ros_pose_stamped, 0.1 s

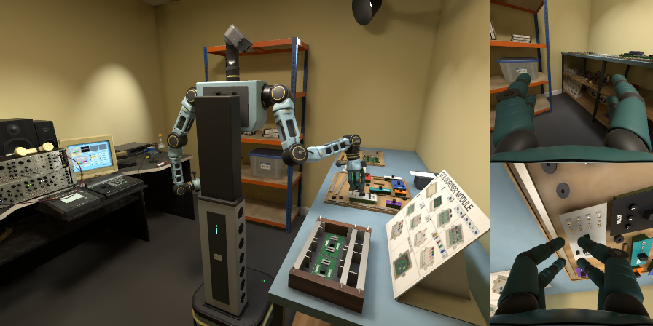R 198 -594 942, -6 -24 -97, 97 -24 0, 17, tips 18 -17 131, 19 17 131, -19 16 131, -19 -17 131. L 205 260 847, 83 -54 10, -55 -83 4, 112, tips 19 66 131, 19 -66 131, -19 -66 131, -19 66 131. Base. Camera -1056 -601 1401, 86 43 -28, 44 -90 -2
right_pose: {position: {x: 0.1976, y: -0.5939, z: 0.9423}, orientation: {x: 0.781, y: 0.612, z: -0.101, w: 0.077}}
right_gripper: {position: 0.0169}
right_thumb: {thumb_x: 0.0184, thumb_y: -0.0166, thumb_z: 0.1308}
right_index: {index_x: 0.0186, index_y: 0.0165, index_z: 0.1309}
right_middle: {middle_x: -0.0186, middle_y: 0.0164, middle_z: 0.1310}
right_ring: {ring_x: -0.0186, ring_y: -0.0166, ring_z: 0.1312}
left_pose: {position: {x: 0.2052, y: 0.2604, z: 0.8474}, orientation: {x: 0.648, y: -0.179, z: 0.706, w: 0.225}}
left_gripper: {position: 0.1117}
left_thumb: {thumb_x: 0.0186, thumb_y: 0.0661, thumb_z: 0.1311}
left_index: {index_x: 0.0186, index_y: -0.0660, index_z: 0.1311}
left_middle: {middle_x: -0.0186, middle_y: -0.0660, middle_z: 0.1311}
left_ring: {ring_x: -0.0186, ring_y: 0.0661, ring_z: 0.1310}
base: {forward: 0.0000, left: 0.0000, turn_left: 0.000}

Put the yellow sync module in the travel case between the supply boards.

right_pose: {position: {x: 0.2875, y: -0.6010, z: 0.9409}, orientation: {x: 0.617, y: 0.777, z: -0.076, w: 0.100}}
right_gripper: {position: 0.0173}
right_thumb: {thumb_x: 0.0184, thumb_y: -0.0168, thumb_z: 0.1309}
right_index: {index_x: 0.0186, index_y: 0.0168, index_z: 0.1310}
right_middle: {middle_x: -0.0186, middle_y: 0.0170, middle_z: 0.1311}
right_ring: {ring_x: -0.0186, ring_y: -0.0169, ring_z: 0.1313}
base: {forward: 0.0002, left: -0.0001, turn_left: 0.000}
